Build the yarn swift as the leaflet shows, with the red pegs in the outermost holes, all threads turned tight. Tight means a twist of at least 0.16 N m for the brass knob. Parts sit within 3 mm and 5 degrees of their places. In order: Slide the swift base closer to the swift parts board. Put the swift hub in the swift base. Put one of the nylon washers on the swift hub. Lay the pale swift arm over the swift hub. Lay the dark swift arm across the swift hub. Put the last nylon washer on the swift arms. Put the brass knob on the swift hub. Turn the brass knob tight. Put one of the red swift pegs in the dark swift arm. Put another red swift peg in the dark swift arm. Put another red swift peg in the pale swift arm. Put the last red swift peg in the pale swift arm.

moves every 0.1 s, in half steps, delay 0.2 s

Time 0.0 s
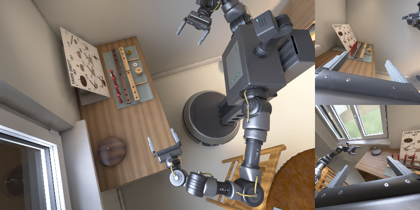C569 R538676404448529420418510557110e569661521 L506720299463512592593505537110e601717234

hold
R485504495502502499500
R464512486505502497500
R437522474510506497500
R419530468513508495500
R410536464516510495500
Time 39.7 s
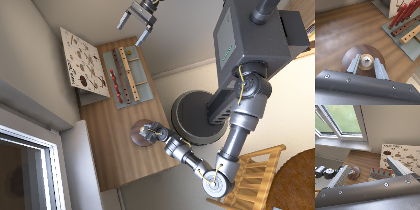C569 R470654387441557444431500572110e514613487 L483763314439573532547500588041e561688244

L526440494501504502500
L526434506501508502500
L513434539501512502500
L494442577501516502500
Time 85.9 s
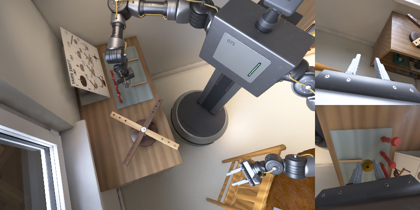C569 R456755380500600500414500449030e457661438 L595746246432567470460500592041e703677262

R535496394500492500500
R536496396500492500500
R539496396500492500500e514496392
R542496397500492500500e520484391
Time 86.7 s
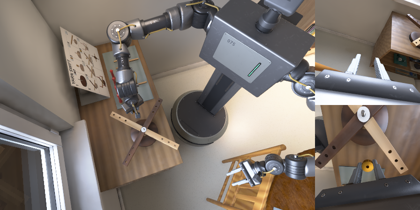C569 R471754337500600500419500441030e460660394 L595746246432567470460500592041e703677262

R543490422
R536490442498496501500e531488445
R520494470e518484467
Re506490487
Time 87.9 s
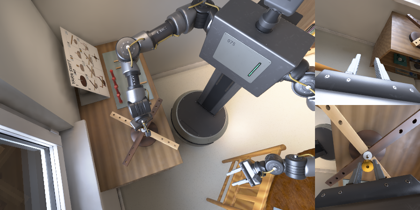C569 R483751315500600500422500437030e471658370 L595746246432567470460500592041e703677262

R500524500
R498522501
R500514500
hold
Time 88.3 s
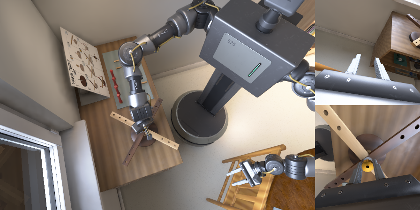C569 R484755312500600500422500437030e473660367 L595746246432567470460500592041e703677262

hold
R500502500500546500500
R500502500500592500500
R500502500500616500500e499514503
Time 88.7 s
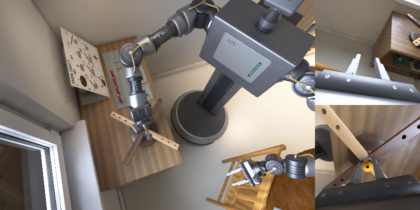C569 R484756313500600500421500439030e473661366 L595746246432567470460500592041e703677262

R500502500500618500500
R500500500499620498500e498500501
R502500499499618498500
R503500501499618498500e499498498
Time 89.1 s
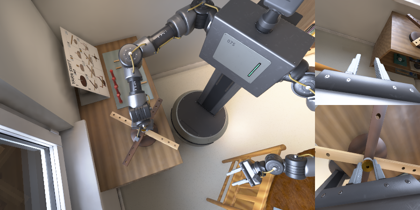C569 R484756312500600500401500513030e473664367 L595746246432567470460500592041e703677262

R503500501499618498500
R503500501499616498500e498498501
R503500498499618498500
R503500498497618499500e499496498
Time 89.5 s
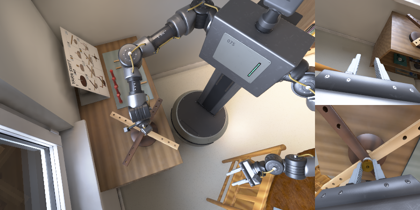C569 R484756313500600500443500582030e473664367 L595746246432567470460500592041e703677262

R503500498497616499500e499498498
R503500498497616499500e498496501
R505500497497618499500e500504500 L502500499
R504500495497618499500e501500497
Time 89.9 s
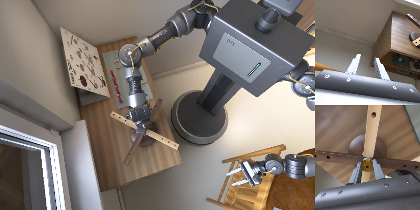C569 R484756313499600500521500598030e473664367 L595746246432567470460500592041e703677262

R504500495497618499500e500504500
R504500495497618499500e500502500
R504500495497618499500e499498498
R501500495498618501500e502498499
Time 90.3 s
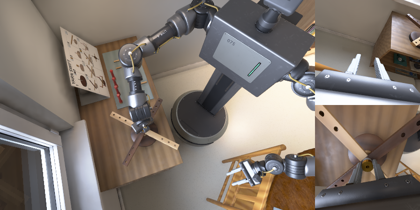C569 R484756313499600500586500551030e473664367 L595746247432567470460500592041e703677262

R501500495498616501500e502500499
R501500495498618501500e501502502
R501500495498616501500
R500500496498600501500
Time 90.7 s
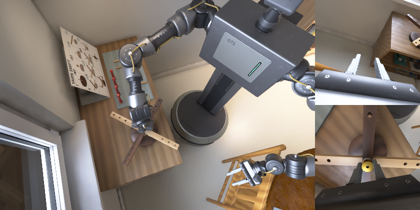C569 R484756313500600500596501471030e473664367 L595746246432567470460500592041e703677262

R500500496498576501500
R500500496498544501500
R500500496498518501500
hold
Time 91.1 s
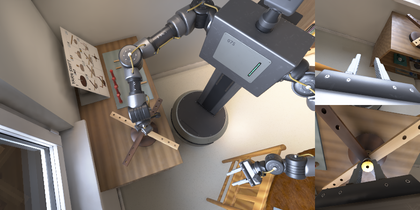C569 R484756313500600501560501420030e473667368 L595746246432567470460500592041e703677262

hold
R498500497498500501510
R498500497498500501509
hold
R500500500500498500500
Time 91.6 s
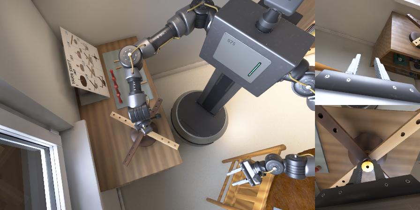C569 R484756313500600500557501418030e473668368 L595746246432567470460500592041e703677262

R501500502
R501504502
R500508500500492500500e501494495
R500508500500456500500
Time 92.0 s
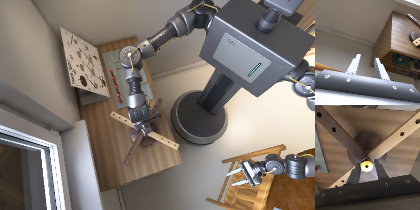C569 R484756312500600500557500418039e473668368 L595746246432567470460500592041e703677262

R499502498500416500500
R500498500500394500500
R500498500500392500500
R500500500500390500500e502474492
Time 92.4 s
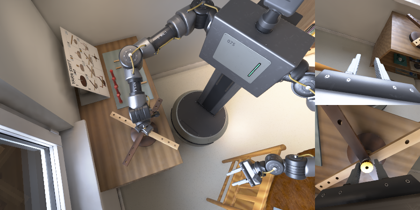C569 R484758312500600500579500438039e473666367 L595746246432567470460500592041e703677262

R500500500500388500500
R501500502500388500500
R500498500500390500500
R500498500500390500500e506470487
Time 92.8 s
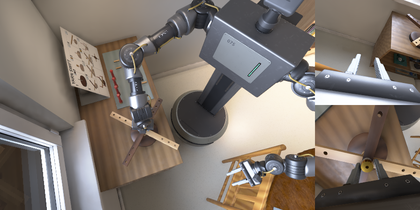C569 R484758312500600500599500511039e474661366 L595746246432567470460500592041e703677262

R500498500500388500500
R500500500500388500500
R500500500500390500500
R500500500500390500500
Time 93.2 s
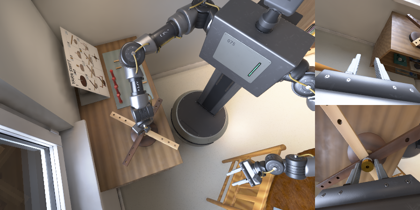C569 R484757312500600500563500578039e475655364 L595746246432567470460500592041e703677262

R501500502500390500500
R498500501500388500500e502488496 Le500500500
R498498501500390500500e498500501
R500500500500390500500e496506505 Le500500500
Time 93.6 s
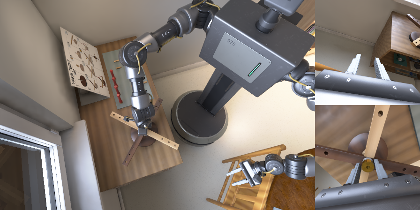C569 R485758312500600500490500600039e476651362 L595746246432567470460500592041e703677262

R500500500500390500500
R500500500500388500500e498500501 Le500500500
R500498500500388500500e497504502
R501502502500390500500
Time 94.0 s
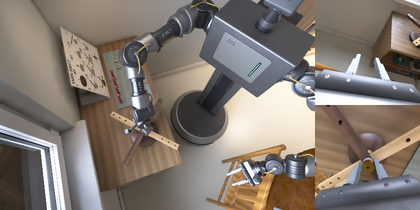C569 R484758312500600500423500564039e477651361 L595746246432567470460500592041e703677262

R498500501500388500500e500500500 Le500500500
R500500500500388500500
R501500502500388500500e498500501
R500500500500390500500e500502500
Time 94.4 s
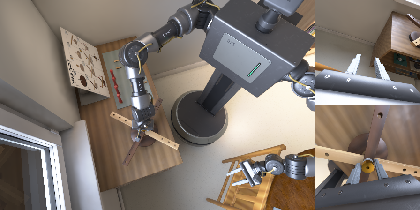C569 R484758312500600500400500491039e477651361 L595746246432567470460500592041e703677262

R500500500500390500500e498502501
R500500500500388500500e502500499
R501500502502392499500
R500500500502408499500
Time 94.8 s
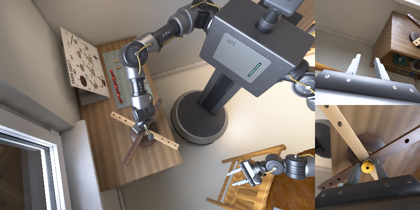C569 R484758312500600500436500423039e477651361 L595746246432567470460500592041e703677262

R500498500500428500500
R500498500500458500500
hold
hold
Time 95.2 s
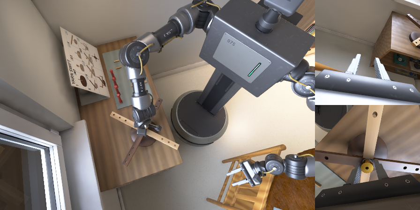C569 R484758312500600501496501400039e478649360 L595746246432567470460500592041e703677262

R500500500500502500481
R500500500
hold
hold
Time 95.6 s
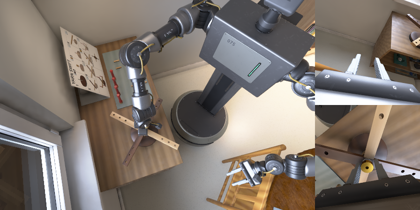C569 R484758313500600501503501400035e478648360 L595746246432567470460500592041e703677262

R499500498500506500500
R501500497498542501500
R501500497498584501500
R501500497499608498500
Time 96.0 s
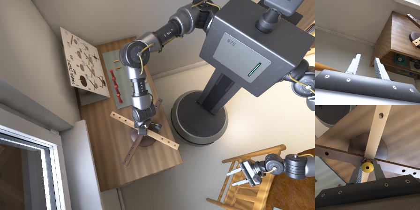C569 R484758313500600501498501400030e478648360 L595746246432567470460500592041e703677262

R501500497499614498500
R501500497500614500500
R500500500500614500500
R500500500500614500500 L500500500
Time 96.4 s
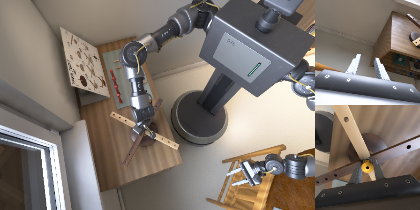C569 R484758313500600501432501427030e476653362 L595746246432567470460500592041e703677262

R500500500500614500500
R502500499498612501500
R502500499498612501500
R502500499500612500500
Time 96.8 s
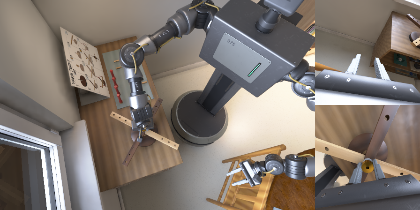C569 R484758313501600500400501498030e474659365 L595746246432567470460500592041e703677262

R502500499500612500500
R502500499500612500500e499518505
R502500499500610500500e500504500
R502500499500612500500
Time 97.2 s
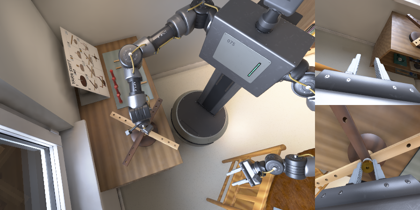C569 R484758313500600500428500570030e473664367 L595746246432567470460500592041e703677262

R503500498500612500500e501498502
R503500498500612500500e502498499
R503500498500612500500e502494499
R503498498500610500500
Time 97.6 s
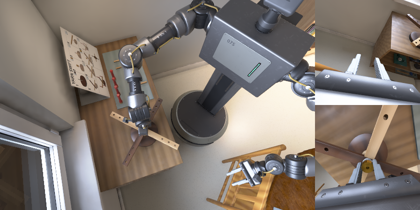C569 R484758313500600500499500600030e473666368 L595746246432567470460500592041e703677262

R502498496500612500500e502500499 L502500499
R502498496500612500500e502500499
R502498496498614501500e501492497
R502498496498612501500e501498497
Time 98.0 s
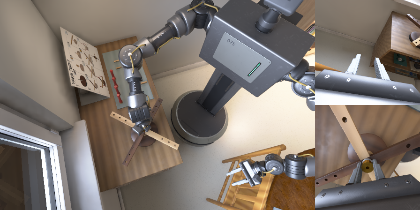C569 R484758313500600500570500572030e473666368 L595746246432567470460500592041e703677262

R502498496500612500500e502498499
R502498496498612501500e501494497
R501498497498614501500e501496497 L500500500
R501498497500612500500
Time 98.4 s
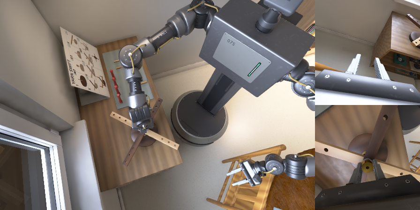C569 R484758313500600500600500501030e473666367 L595746246432567470460500592041e703677262

R501498497500608500500
R501498497500594500500
R501498497498574501500e500510500
R501498497498542501500 L500500500
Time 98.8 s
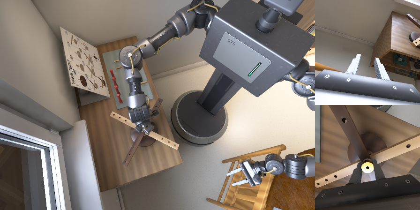C569 R484758313500600501572500431030e473667368 L595746246432567470460500592041e703677262

R501498497500516500500
hold
hold
R501498497500500500510
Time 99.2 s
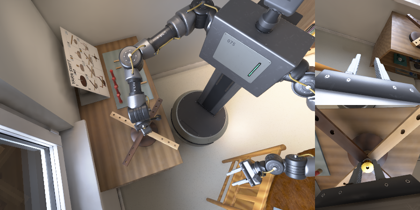C569 R484758313500600501552500415030e473669368 L595746246432567470460500592041e703677262

R501498497500500500509
hold
hold
R498500501500492500500
R498500501500454500500
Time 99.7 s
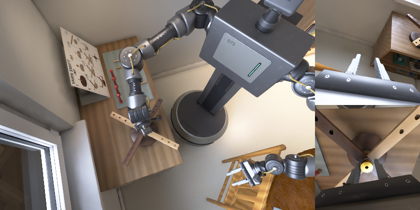C569 R484758312500600500552500414039e474669368 L595746246432567470460500592041e703677262

R498500501500414500500
R500500500500394500500
R500500500500388500500e500474496
R502498499500388500500
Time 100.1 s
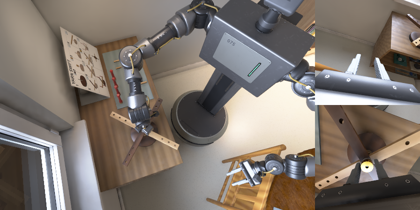C569 R484758312500600500581500441039e474667367 L595746246432567470460500592041e703677262

R500498500500388500500
R500500500500388500500e502470496
R499500503500390500500
R500498500500388500500
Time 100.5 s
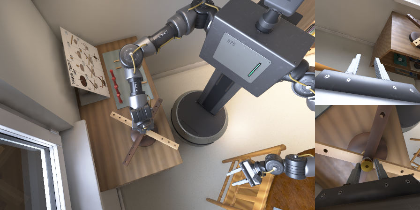C569 R484758312500600500599500515039e474662366 L595746246432567470460500592041e703677262

R500500500500388500500
R500500500500386500500
R500500500500388500500e508470486
R500498500500388500500
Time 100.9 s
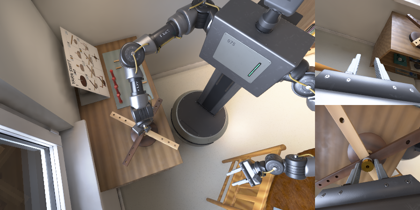C569 R484758312500600500559500581039e474657364 L595746246432567470460500592041e703677262

R500498500500388500500
R501500502500388500500e502490496
R500500500499386498500e500498500
R501500502499390498500e497498502
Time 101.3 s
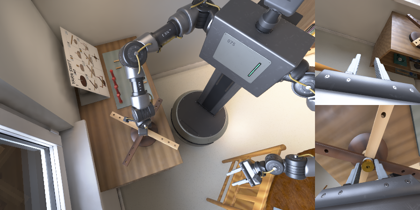C569 R484757312500600500484500599039e476652362 L595746246432567470460500592041e703677262

R498498501500388500500e500500500
R500502500500388500500
R499500498500386500500e501500497
R500500500498386501500e497500502
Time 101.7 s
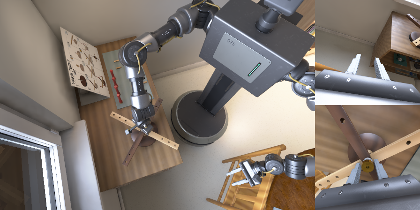C569 R484758313500600500419500559039e476651362 L595746246432567470460500592041e703677262

R501500502500388500500e497500499
R500498500500388500500e499498498
R500500500500388500500e501496497
R500500500500388500500e500502500
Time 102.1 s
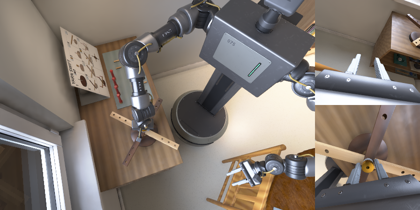C569 R484758313500600500401500483039e476651362 L595746246432567470460500592041e703677262

R500500500500388500500e497506502
R498500501500388500500
R499500503500392500500e500498500
R500498500500406500500
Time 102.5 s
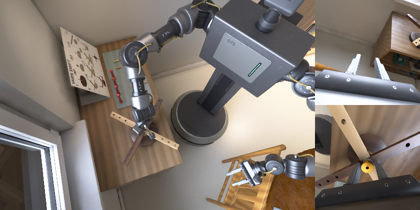C569 R484758312500600500443500418039e476651361 L595746246432567470460500592041e703677262

R501500502500428500500
R500500500500458500500
hold
hold
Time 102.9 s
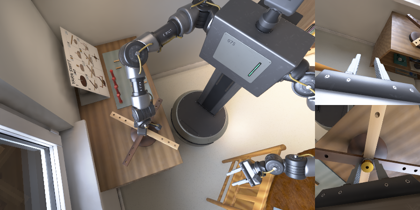C569 R484758313500600500499500400039e477650361 L595746246432567470460500592041e703677262

R500498500500502500481
hold
hold
hold
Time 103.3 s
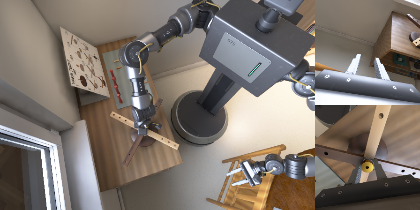C569 R484758313500600500502500400031e477649361 L595746246432567470460500592041e703677262

R501500497500506500500
R501500497500544500500
R501500497500584500500
R501500497500606500500
R501500497500612500500 L502500499
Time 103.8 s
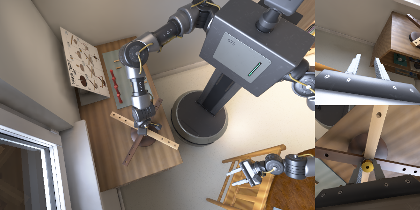C569 R484758313500600501490501400030e477650361 L595746246432567470460500592041e703677262

R501500497500614500500
R501500497500616500500
R501500497499614498500
R501500497497614499500
